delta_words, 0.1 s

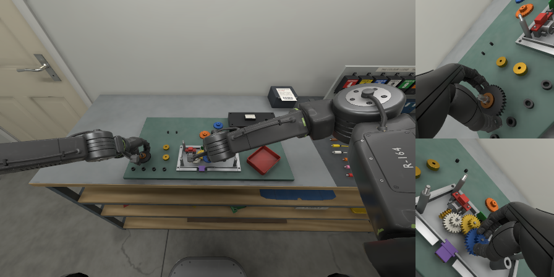R 3 495 347, 0 100 0, -16 0 99, 15, tips 12 26 104, 20 52 106, 5 54 106, -8 34 52, -18 33 46. L -246 496 345, 0 100 0, -18 0 -98, 51, tips 12 -8 104, 20 -71 105, 6 -72 105, -9 -36 47, -18 -35 43. Base. Head 0 49. Camera 557, 0 75 66, 100 0 0

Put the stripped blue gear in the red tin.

R down 1 tipaway 0 close 14t500505499i499496499m500497499r500501499l500500500 L right 0 tipaway 0 close 15t501489499i499506500m500505499r500500500l500500500 B500500500 E500500
